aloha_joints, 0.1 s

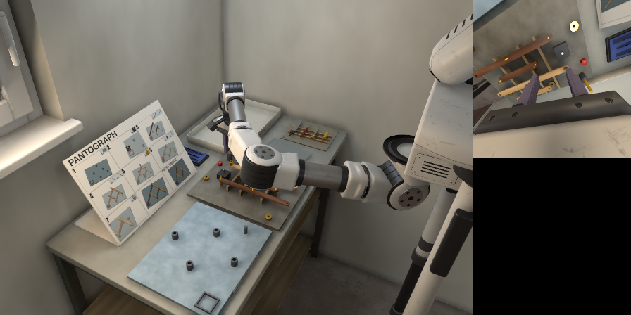R joints -35 98 88 90 81 93 46, 782 -100 132, -1 1 -100, 98 -20 -1, 52. Torso joints 601. Camera 227 890 928, 39 -71 -59, -87 -48 1
[-0.610, 1.716, 1.528, 1.573, 1.421, 1.626, 0.801, 0.48, 0.601]

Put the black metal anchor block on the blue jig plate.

[-0.586, 1.679, 1.575, 1.493, 1.465, 1.578, 0.716, 0.48, 0.601]
